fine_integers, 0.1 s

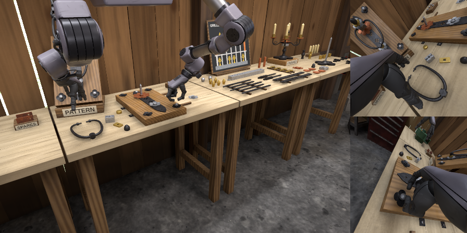R 121 -243 887, 0 6 -100, 25 97 6, 7, tips 15 31 108, 22 62 109, 5 43 74, -11 40 66, -27 37 60. L 160 220 974, 0 0 -100, -88 48 0, 96, tips 15 12 123, 26 -105 124, 5 -106 125, -16 -106 122, -40 -102 103. Base. Camera -821 331 1323, 77 -47 -43, -53 -85 -3
12062,-24335,88689,-3997,-31054,-922,692,1538,3078,10832,2227,6229,10946,500,4313,7381,-1131,4018,6622,-2699,3737,5965,15997,21999,97379,-16019,27011,-5,9600,1502,1198,12309,2592,-10543,12444,500,-10619,12530,-1611,-10632,12169,-3972,-10202,10319,0,0,0

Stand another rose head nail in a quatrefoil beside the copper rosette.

14254,-25655,89189,-5757,-30810,-930,1387,1539,2593,10833,2227,6728,10946,500,4314,7392,-1137,4017,6633,-2724,3731,5975,16005,21993,97357,-16019,27009,-6,9600,1500,1194,12310,2592,-10540,12445,500,-10616,12531,-1612,-10632,12169,-3972,-10200,10319,-5,13,0
